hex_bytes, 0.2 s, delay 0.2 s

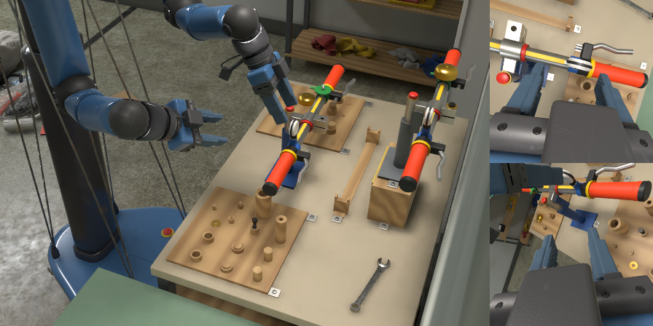R -68 800 1075, 70 50 51, 20 55 -81, 42. L 82 821 1178, 44 88 -19, -33 -4 -94, 68. Base. Camera 1088, -1 64 77, 100 1 0

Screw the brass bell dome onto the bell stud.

8008008008008008008DE7DA5E985F8547484EC418800800800
